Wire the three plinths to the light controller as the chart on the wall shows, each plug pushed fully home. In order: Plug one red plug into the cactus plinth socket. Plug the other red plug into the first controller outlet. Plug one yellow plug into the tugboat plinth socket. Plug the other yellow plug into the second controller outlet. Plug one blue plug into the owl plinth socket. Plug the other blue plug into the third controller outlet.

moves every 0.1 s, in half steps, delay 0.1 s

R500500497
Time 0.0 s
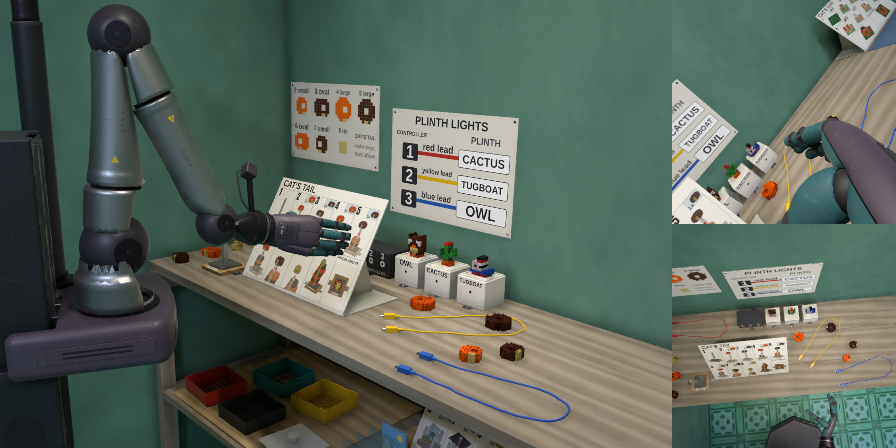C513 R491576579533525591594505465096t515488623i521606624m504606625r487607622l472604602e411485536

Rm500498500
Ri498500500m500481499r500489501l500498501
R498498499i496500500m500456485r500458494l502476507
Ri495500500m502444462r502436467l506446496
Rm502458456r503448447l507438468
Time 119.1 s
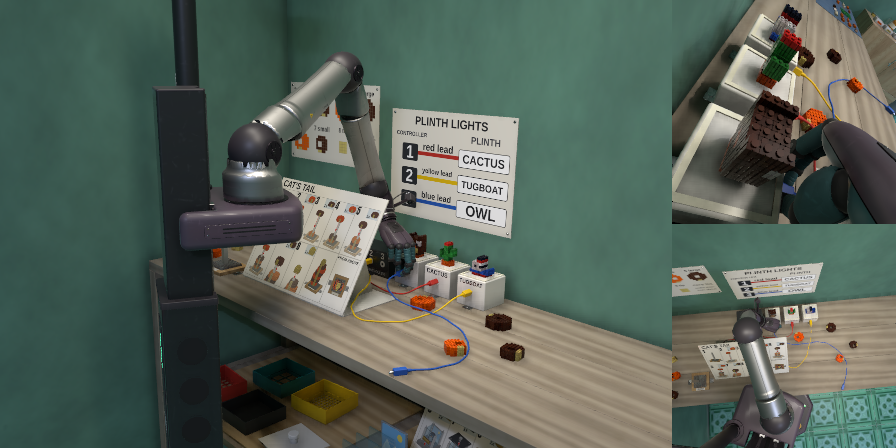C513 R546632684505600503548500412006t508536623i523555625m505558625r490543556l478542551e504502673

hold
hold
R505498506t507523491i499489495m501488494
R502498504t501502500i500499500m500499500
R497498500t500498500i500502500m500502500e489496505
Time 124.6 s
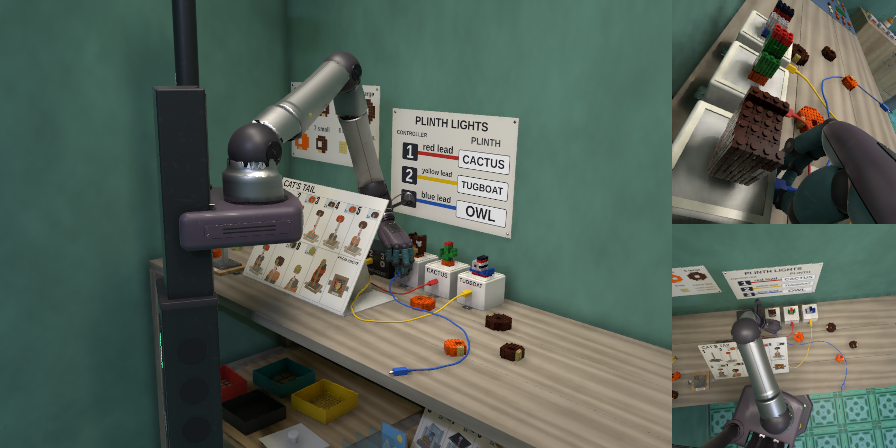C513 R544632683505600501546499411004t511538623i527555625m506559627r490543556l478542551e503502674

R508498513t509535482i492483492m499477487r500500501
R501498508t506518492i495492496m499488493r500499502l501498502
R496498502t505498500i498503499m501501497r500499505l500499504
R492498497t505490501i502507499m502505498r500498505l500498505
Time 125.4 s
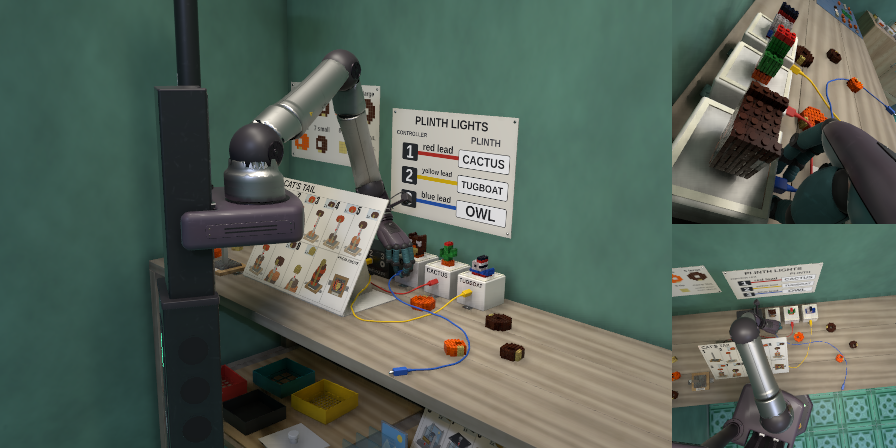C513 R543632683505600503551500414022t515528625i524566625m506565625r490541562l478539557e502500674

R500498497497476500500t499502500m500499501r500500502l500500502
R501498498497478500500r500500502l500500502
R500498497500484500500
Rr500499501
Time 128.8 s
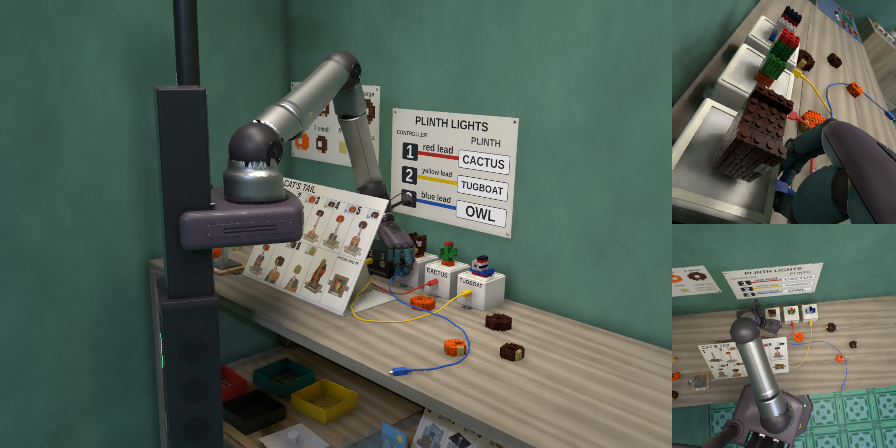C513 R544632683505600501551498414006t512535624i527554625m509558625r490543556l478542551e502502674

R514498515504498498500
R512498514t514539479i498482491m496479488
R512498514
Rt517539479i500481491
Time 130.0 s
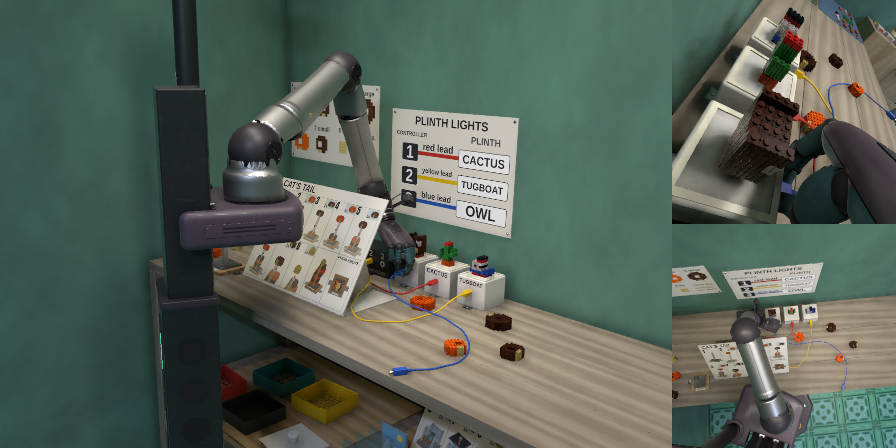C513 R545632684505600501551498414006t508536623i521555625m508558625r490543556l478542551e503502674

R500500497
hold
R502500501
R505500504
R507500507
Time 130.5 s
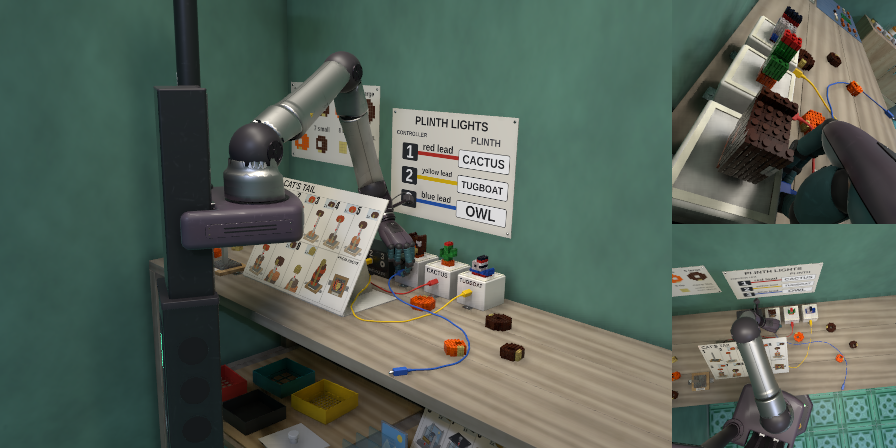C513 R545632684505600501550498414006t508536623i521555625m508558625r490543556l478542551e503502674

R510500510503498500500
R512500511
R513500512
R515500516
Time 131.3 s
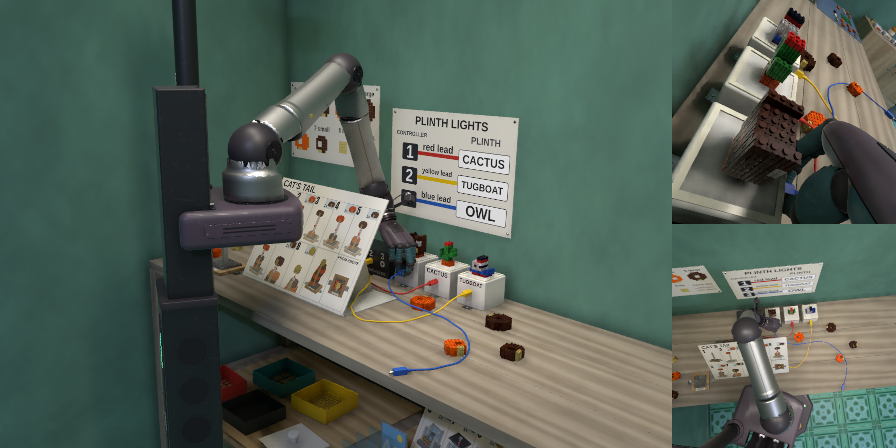C513 R546632684505600500550498413005t505537622i521555625m508558625r490543556l478542551e504503674

hold
R509498511504496498500t508520493i500490496m498490495
R504498505t501500500i501500500m500499500
R499498502t500498500i500502500m500502500
R495500496503496500500t500496500i499504500m501503500
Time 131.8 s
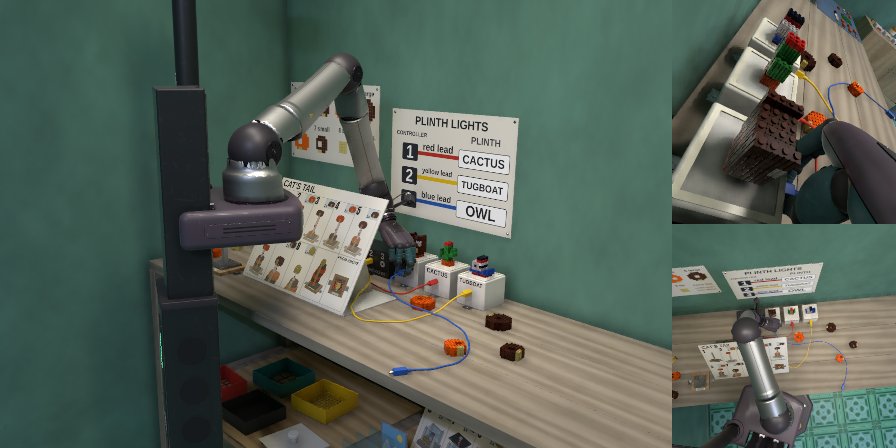C513 R546632685505600501550498414006t504537622i522556625m507559626r490543556l478542551e504503674

R492498494501488498500t503493501i500508500m500507500r500499502l500499501e484490505
R488496489500480500500t508493501i501509500m499506499r500500504l501497503e478488506
R487494488498474499500t509496501m499503499r500499504l501498505
R487494488497472500500t507499501i502502500m499500500r500497504l500499503
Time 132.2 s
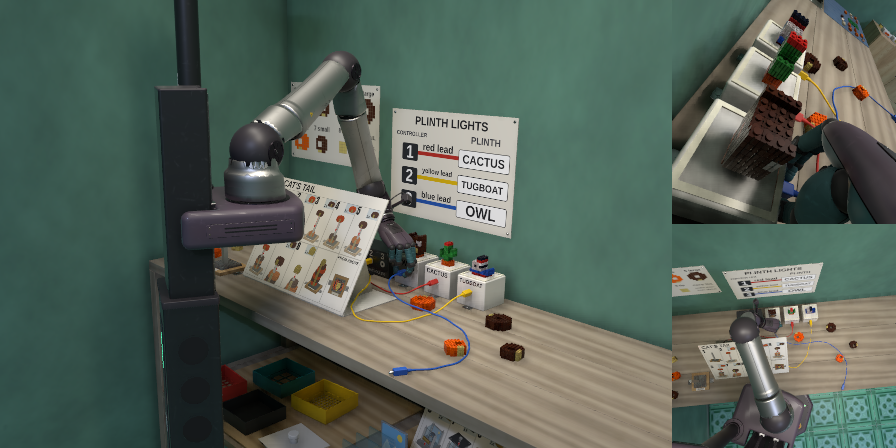C513 R545632684506600502555499417020t507530623i521563625m508565625r490543558l478540552e501501675

Rt504500501r500497504l500500502
R496498495500490500500r500500503l500500502
Rr500501504
Rt501500500r500500502
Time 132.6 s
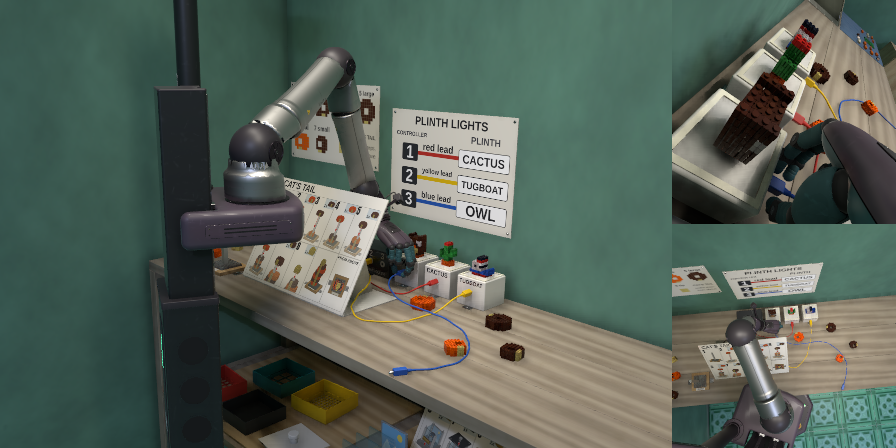C513 R543631683505600502565498424022t514528624i523565625m507566625r490540563l478539556e499499675

Rr500500502l500500502
Rt501505500i500496500m500495500r500499501l501500503
hold
R497500498i500496500m500494500
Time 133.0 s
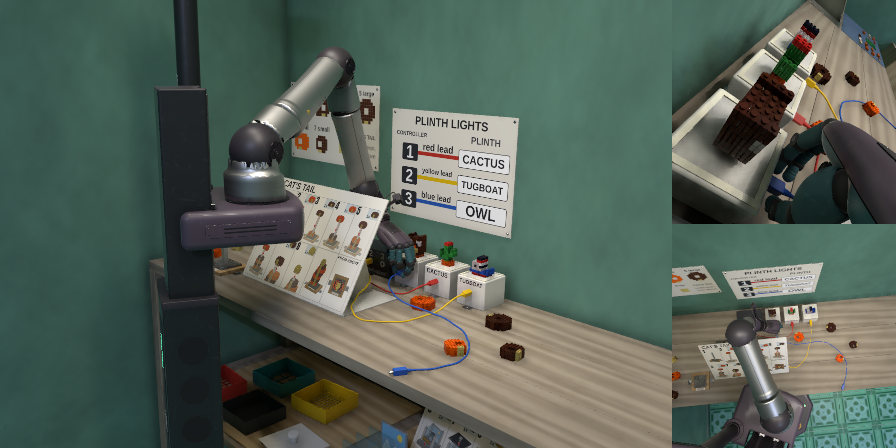C513 R543631683505600502566498425018t515530624i523563625m507563626r490540566l479539559e499499675

Rt500504500i500496500m500494500
Rt500504500i500496500m500494500
Rt500504500i500496500m500499499
Rt500502500i500499500m499498499
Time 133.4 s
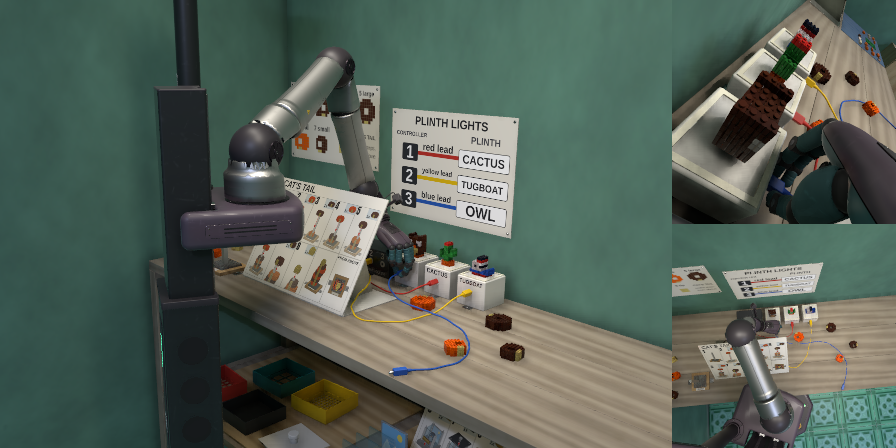C513 R543632683505600502566498425010t515534625i524559626m507558626r490540566l479539560e498499675

Rt500511496i499496498m499493497r500500499l500500499
Rt502520492i498491496m499488495r500500497l500500497
Rt502526489i498488495m499486493
Rt502524490r500500497l501500497
Rt502524490i498488496r500500497l501501498
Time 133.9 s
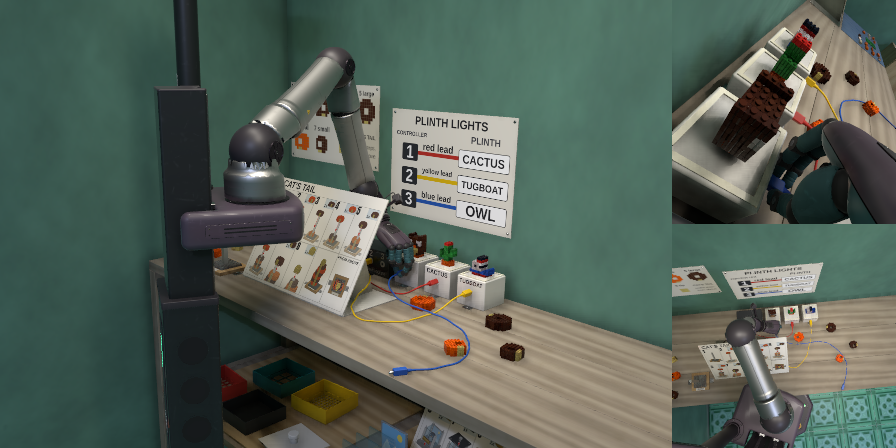C513 R543632683505600502566498425007t516536624i523559625m506557626r490540563l479539557e498499675

Rt502527488i498486495m500487494l501501498
R502498501500508500500t504536481i497481492m499482490r500500497l500500498
R503498502500518500500t504537479i497480491l500500498
R504498505501524498500t504538479i495480491m498480489r500501497l500500498
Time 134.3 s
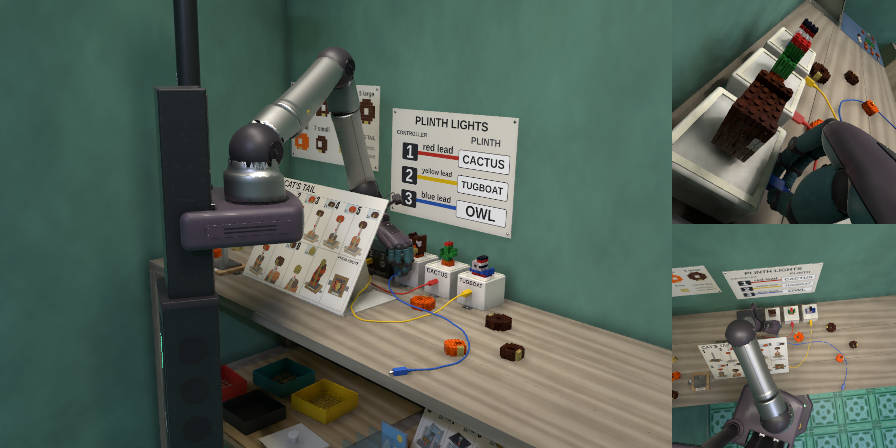C513 R543632683505600502565498424006t516537624i525558625m507556625r490540560l479540555e499499675

R505498506501526498500l500501498
R505498506503518500500t506539478m497479488l500501498
R504498501503510500500t507539479i501479491m499478488r499501498
hold
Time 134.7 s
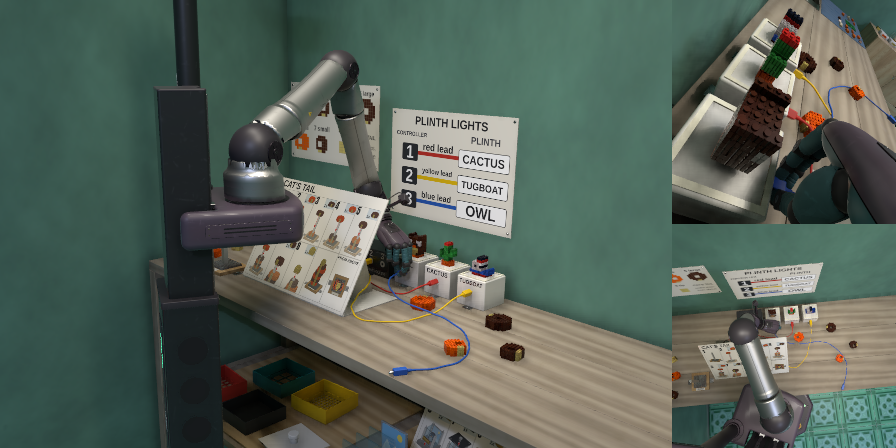C513 R543632683506600501553498415006t512537624i517558625m505557625r491541558l479541552e501501675

hold
Rt508540478r500502499l500501499
hold
hold
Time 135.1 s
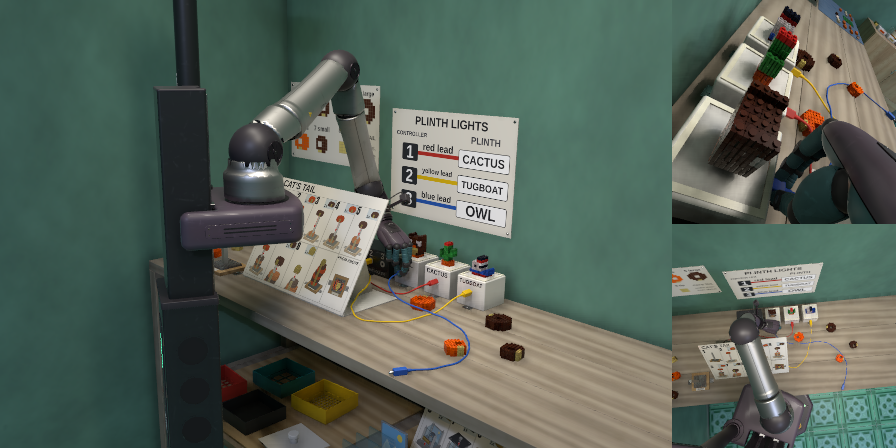C513 R544632683506600501552498415006t512536624i517557625m506556626r490542556l478541551e502501674

R505500504
R508500503
hold
R509500504
R511500508
R513500509
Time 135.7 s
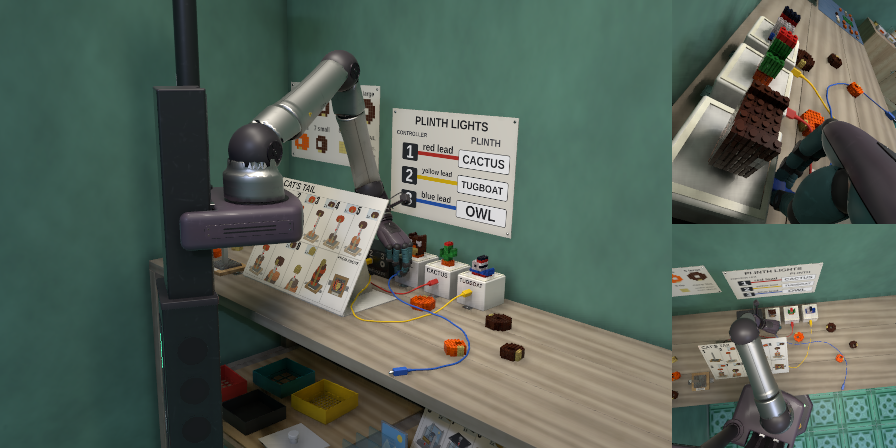C513 R544632683505600501552498415006t512536624i517557625m506556626r490543556l478542551e502501674

R515500513
R517500515
R518500516
R520500517504498498500
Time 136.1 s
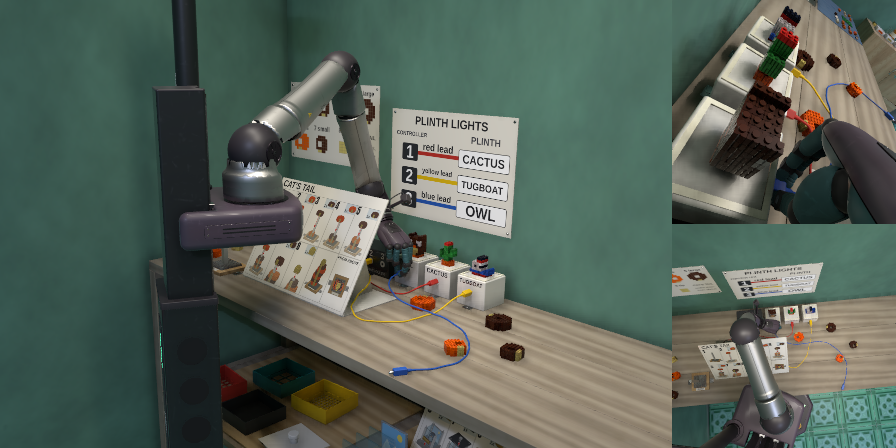C513 R544632683505600501552498414006t511536624i517557625m506557626r490543556l478542551e502502674

R520500517
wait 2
R512500511t507531486i503484494m499482491
R505500506t502511496i501494498m500493497
R502500501t500499500i499501500m500501500
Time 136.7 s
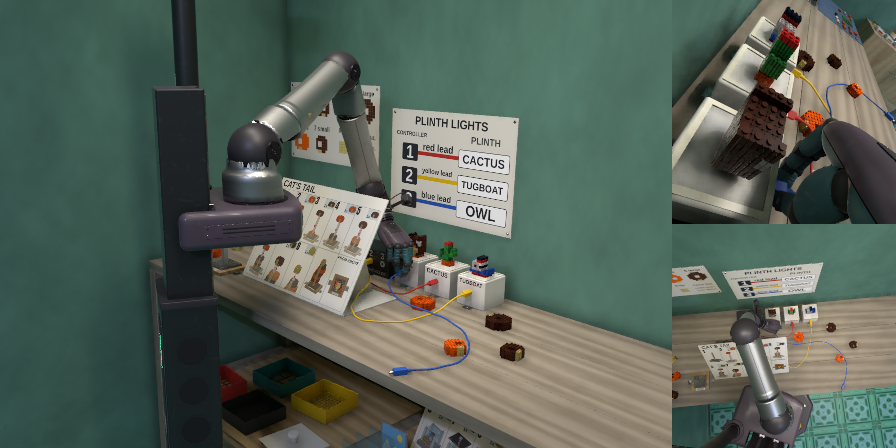C513 R544632683505600501552498414006t510536624i518557625m506558626r490543556l478542551e502502674

R497500498502498497500t500497500i498503500m499503500
R496500495501490498500t501495500i499505500m499504499
R495498494500480500500t504493500i501506500m500506499r500498504l500498504e483492507
R496496495499474502500t504494500i503504500m501504499r500499504l500499503
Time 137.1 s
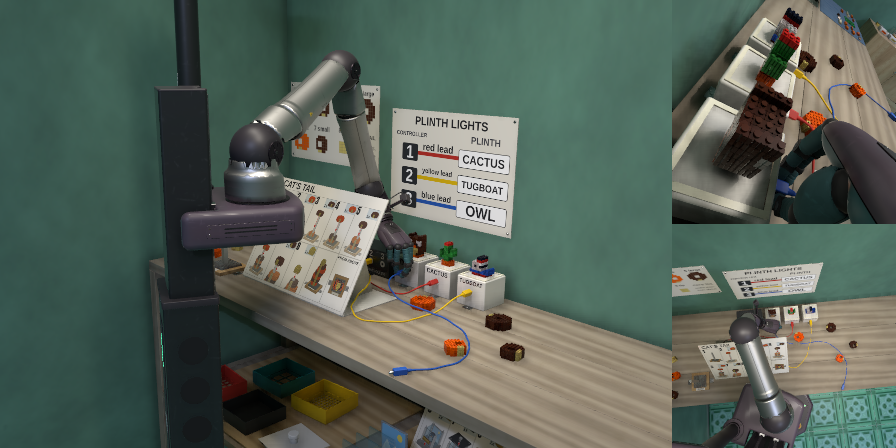C513 R544632683506600502554498416013t510533624i517560625m505561627r490543556l478542551e502501674

R497496498497474500500t503497500i505503500r500498507l501498506
R498496499t502500500l500500503
R500498500500492500500i503501501r500500504l500500503
Rt501501501r500500502l500500502
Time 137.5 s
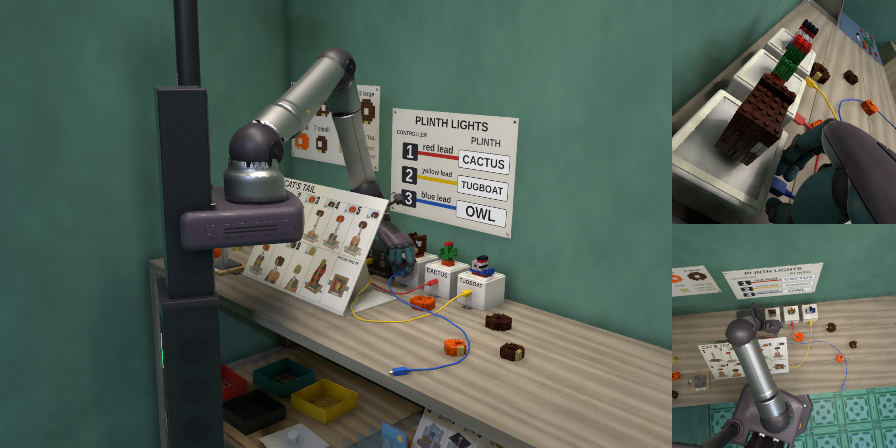C513 R544632683505600502565498424022t514528624i522564625m506565626r490541562l478540556e499499675

R500498497r500500502
Ri501500500
Rt500505500i501493500m500494500r500500502l501499502
Rt500506500
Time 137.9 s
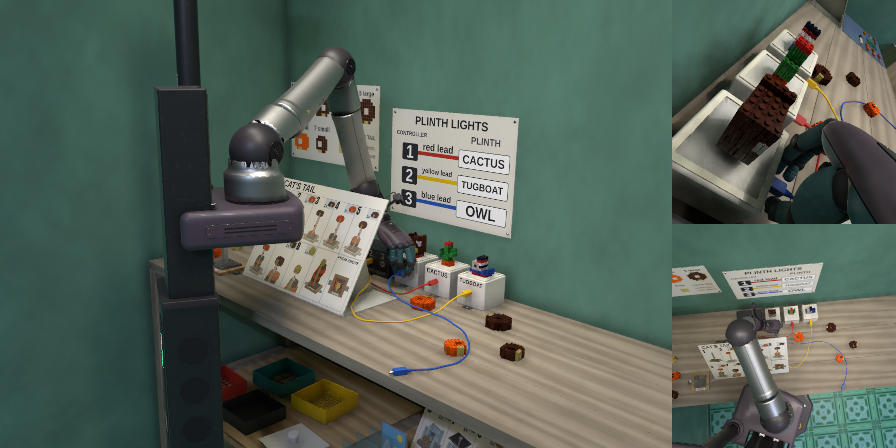C513 R544631683505600502566498425022t515528625i523565626m506565626r490541565l478540558e499499675

R498500496t500506500i500493500m500494500
Rt500505500i499492500m500494500
Rt500500499i499498499m500494499
Rt500506498i499495498m500497499
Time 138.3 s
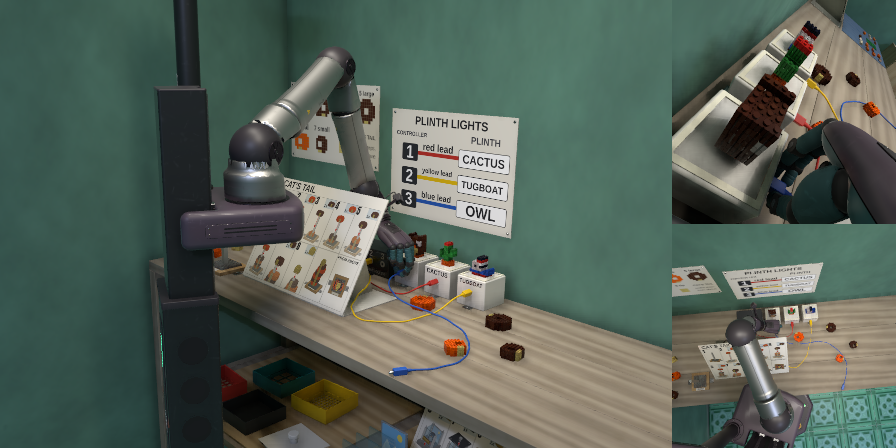C513 R544631683505600502566498425011t515533625i524559627m506559626r490541566l479539560e499499675

Rt501516495i498491496m499494497r500500498l500500498
Rt502525491i498487495m499491495r500500497
Rt503527489i497485494m499489494l501500497
Rm499488494r500500497l501501497
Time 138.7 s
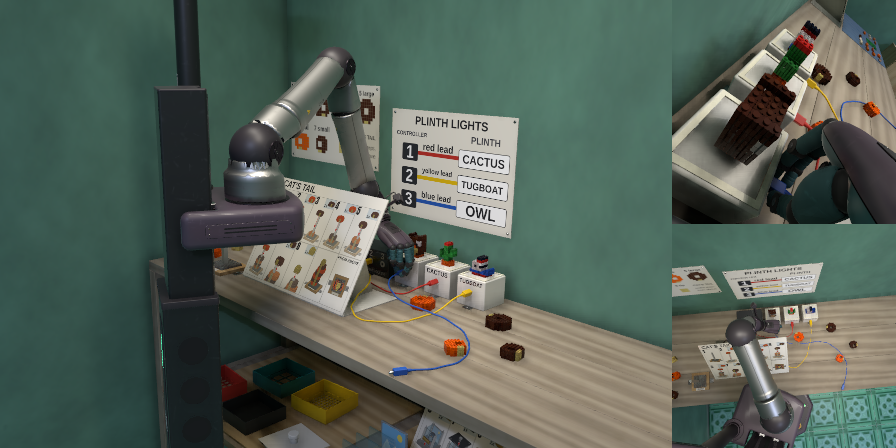C513 R544632683505600502566498425008t515535624i524557626m506557626r490541565l479539558e499499675

Rr500500497
Rr500500497l500500498
R498498499498502499500t503530487i496482493m500486493r500500497l500500498
R500498500500510500500t505538480i495478490m499482490l500500498
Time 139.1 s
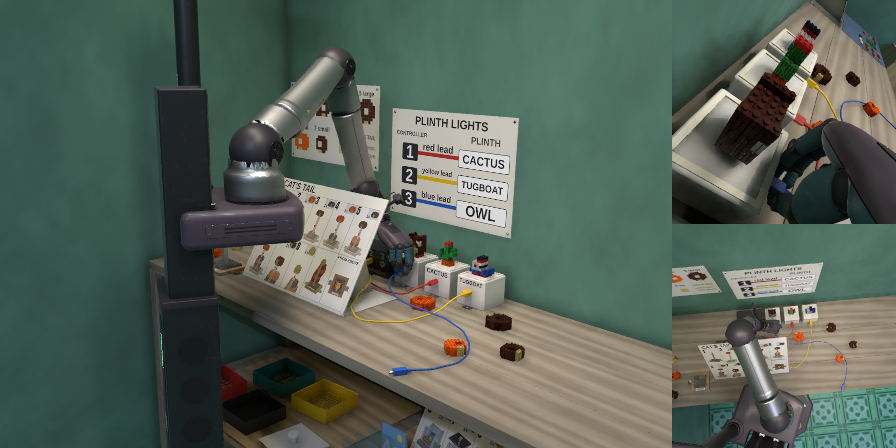C513 R544632683505600502566498425007t515535624i524557626m505557625r490541561l479540555e499499675

R502498501501518498500t505539479i495477489m499481489r500501497l500501498
R503498502501524498500t505540478l500501498
R502498504501526498500i494478490m495481489r500501498l500501498
R502498504t507540478r499501498
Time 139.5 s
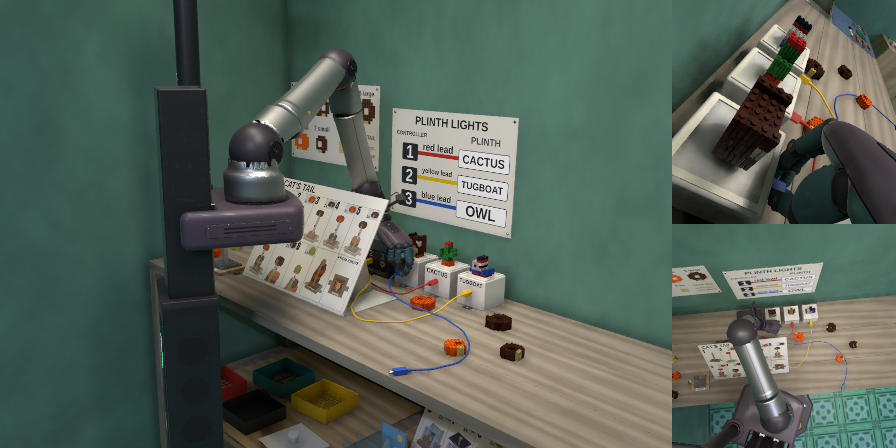C513 R544632683506600501559497419006t514535624i524556626m508558625r490541558l479540553e500500675

R502498501503510500500m498479488l500501499
R502498501
hold
hold
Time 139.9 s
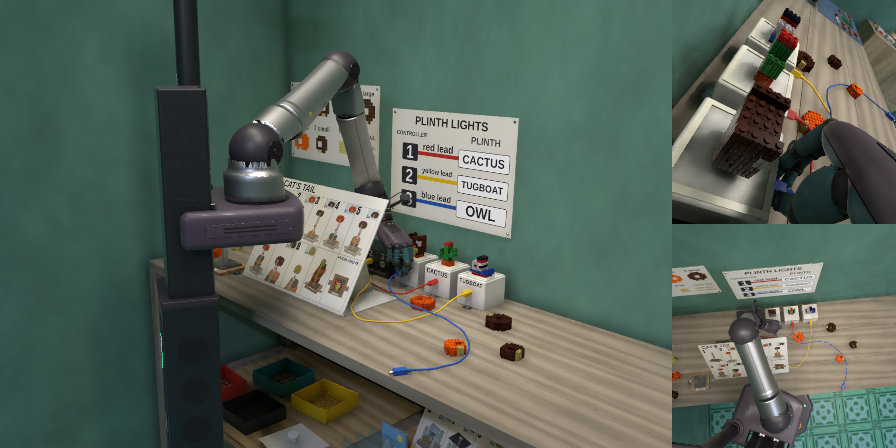C513 R544632683506600501552498415006t512536624i524555626m507558626r490542556l478542551e501501675

R500498503500502500500
R500498503501504498500t510540478r500501499
R500498503501504498500
R502498504
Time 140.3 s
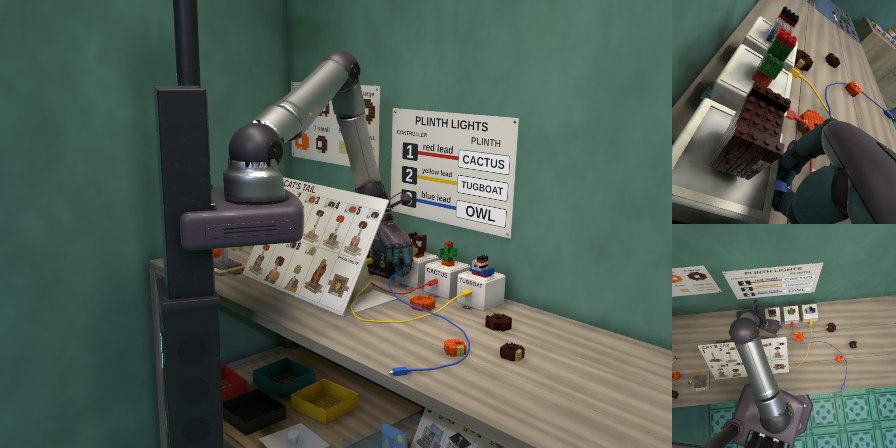C513 R544632683506600501550498414006t512536624i524555626m508558626r490542556l478542551e502501675

R505498506
R509498509
R511498513
R512498514t512540478m496478487
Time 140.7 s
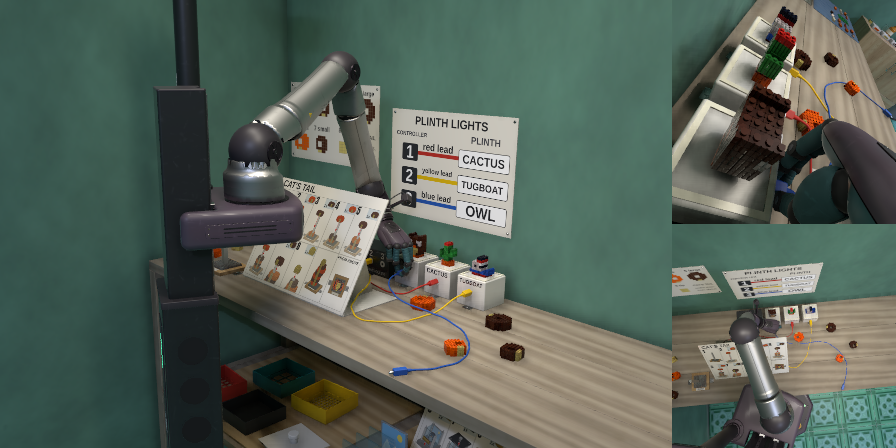C513 R544632683506600500550497413006t512536624i524555626m508558626r490543556l478542551e502502675

R514498515
R514498515504498498500
R514498515t509540478i496479489m497479488
hold
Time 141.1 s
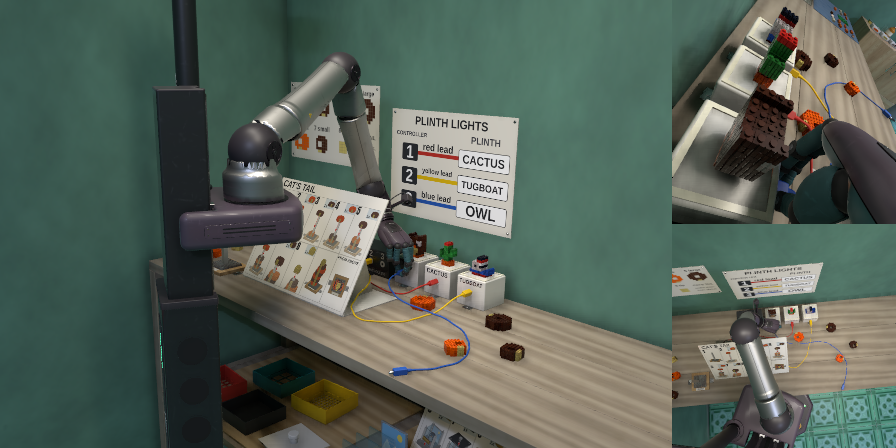C513 R544632684506600500550497413006t511536624i523555626m508558626r490543556l478542551e502502675

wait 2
R511498513
R509498511t509531486i498483493m499484492
R506498509t503511497i500494498m500494498
R499498504t500499500i500501500m500501500
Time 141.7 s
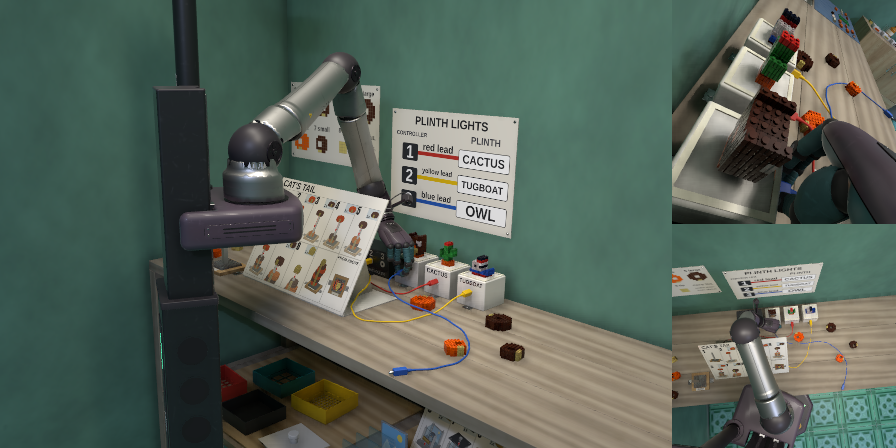C513 R545632684506600501550497413006t507537623i520556626m505559626r490543556l478542551e502502675

R496498499t501496500i501503500m501502500
R492498494t502495500i499504499m500504499
R490494493501500498500t505483501i500514499m500515499r500498504l501498502
R490486493t506483501i501519499m500519498r500499504l501497503
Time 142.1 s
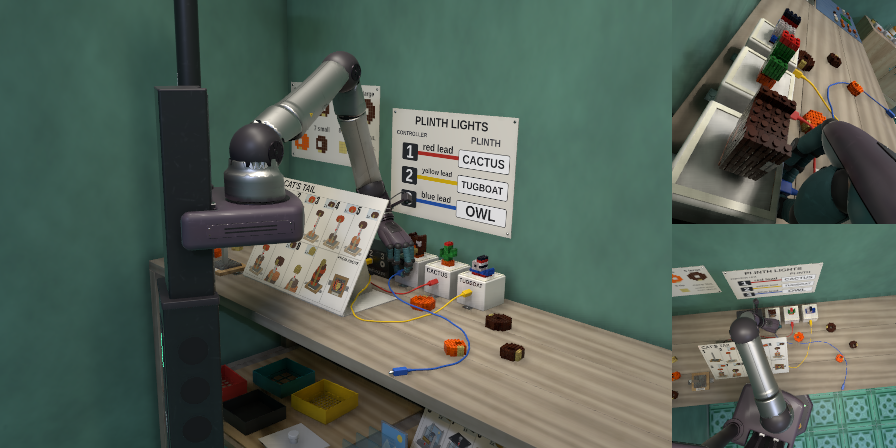C513 R545632684507600502550498414015t508532623i521560626m506563626r490543556l478542551e502502675

R491472491t505488501i502515500m500512500r500498507l501498506e486476495
R493458490500498500500t503495500i502506500m500503500l500500504e484466488
R498440482498488499500t502499500m500497500r500500504l500500503
R508428471497478498500i501499500r500500502l500500502
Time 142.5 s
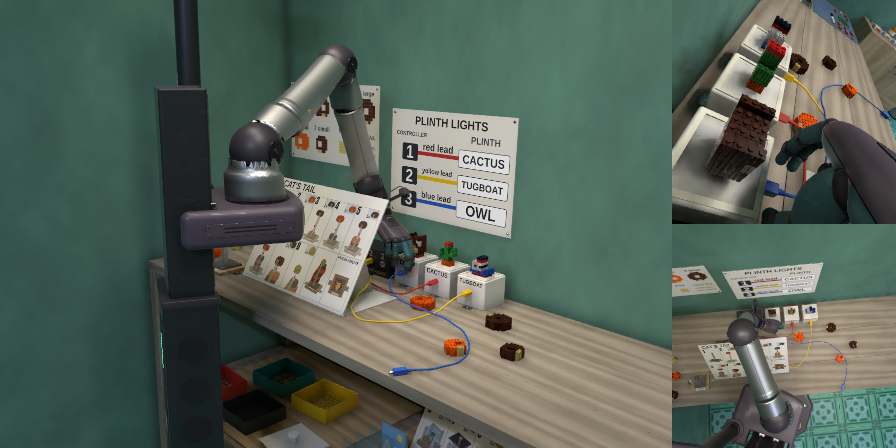C513 R543626683508600502551498414044t514518624i523577625m506578625r490540563l479539557e500498674

R518420461496468495500t501500500r500500502
R524422456495462494500r500500502l500500502
R526424454495460494500
R528428454493458493500r500500501
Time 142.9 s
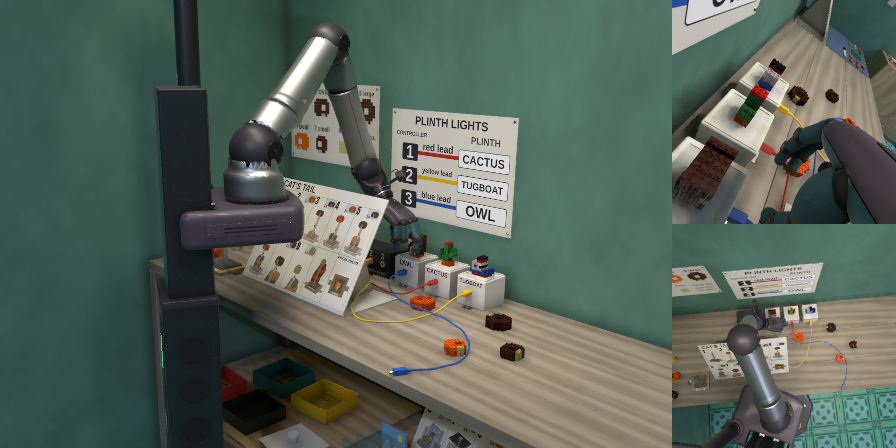C513 R547613677510599501567494426043t515518624i524576625m506576625r490540565l478539559e495486666

R530432452496458492500e462444457
R529436450496456492500
R526442447497456490500
R524446443497456490500
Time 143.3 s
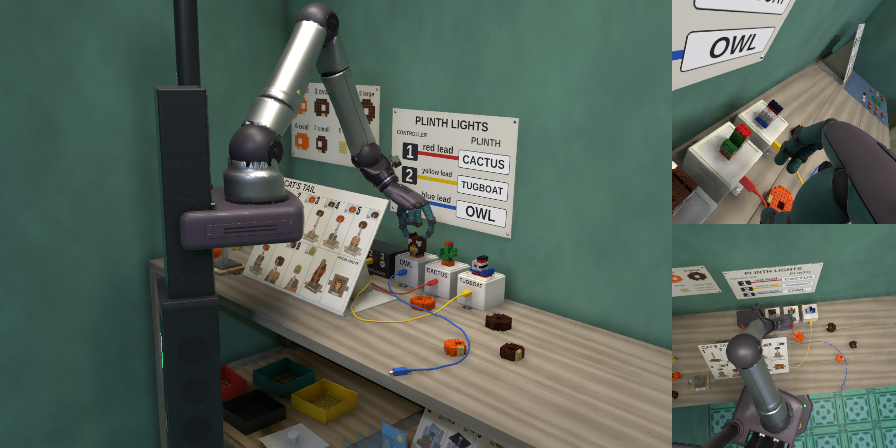C513 R552600668514599501584489447043t515518624i524576625m506576625r490540566l478539559e489475658

R521454436497458490500
R519460432497458490500
R513472428499460492500e512472432
R508484427497460493500e530476421
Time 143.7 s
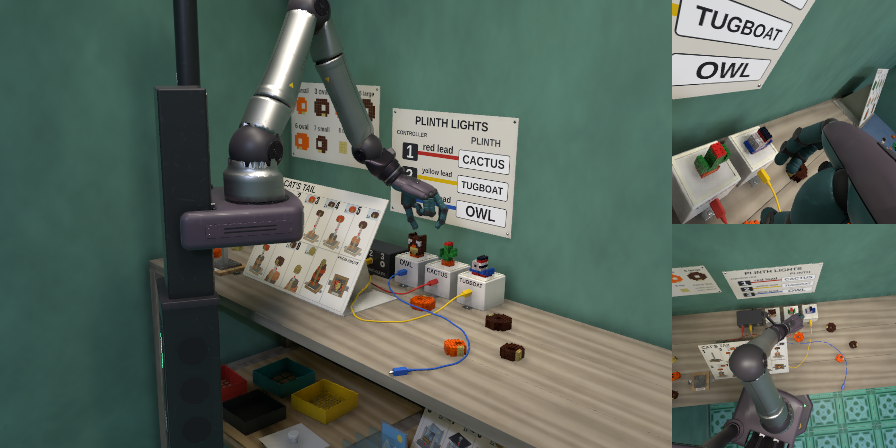C513 R557592657519598504594483471043t515518624i524576625m506576625r490540566l478539559e484468650

R504492426499458494500e542482412
R501498427499456494500
R494504429501454496500
R490508431500454497500
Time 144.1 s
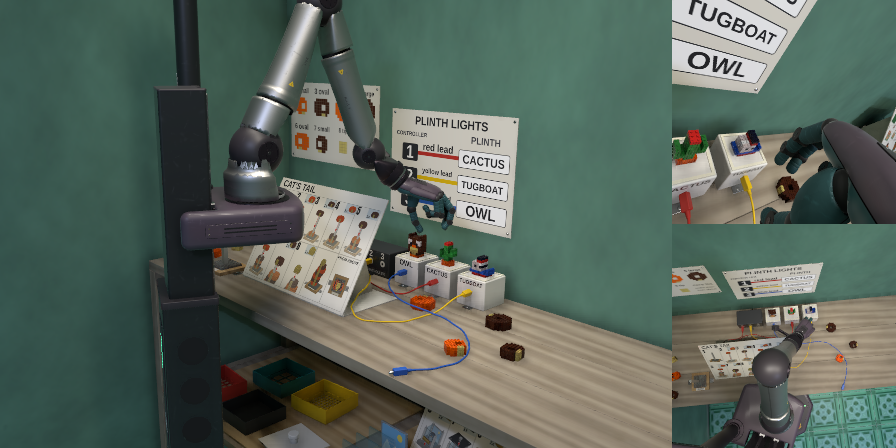C513 R558591644521597508598479496043t515518624i524576625m506576625r490540566l478539559e490464635

R488510432501454498500
R489510433500454500500
R486512433500454500500
R485512435498454499500
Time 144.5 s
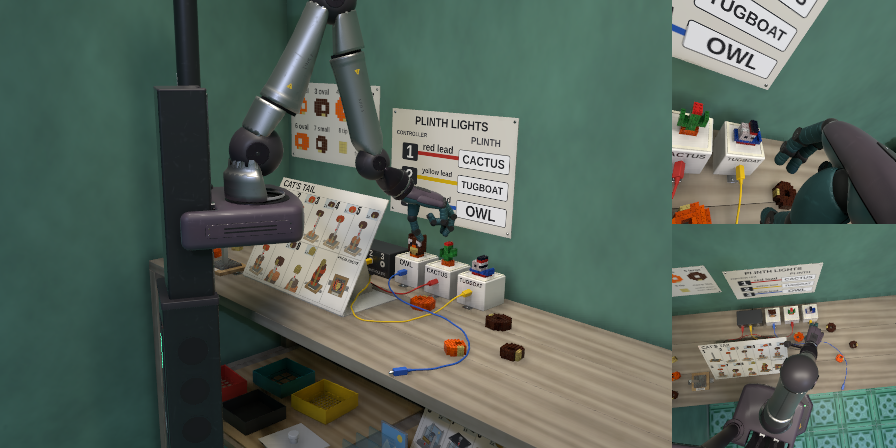C513 R556593632519597513595478523043t515518624i524576625m506576625r490540566l478539559e498464618

R484514437498456499500
R484514437498456499500
R485516435497456500500
R484516437497454500500
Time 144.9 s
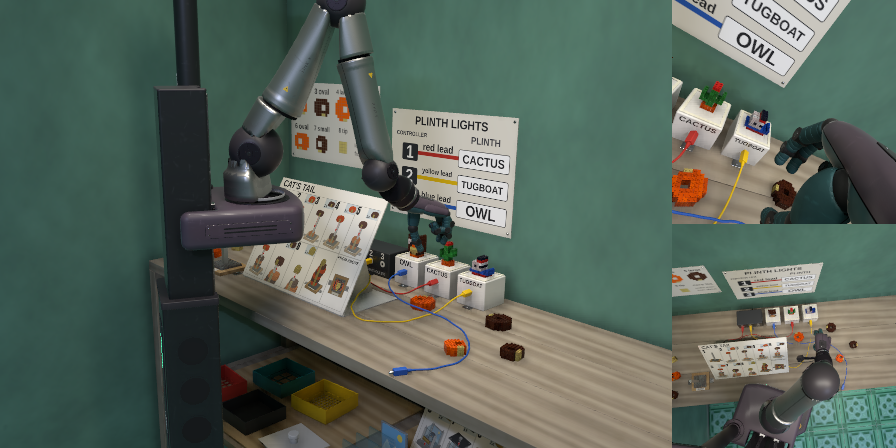C513 R554596621516597517585478548043t515518624i524576625m506576625r490540566l478539559e502467604

R483518435499454502500
R481518434499454502500
R481520434497456500500
R479520433496456502500
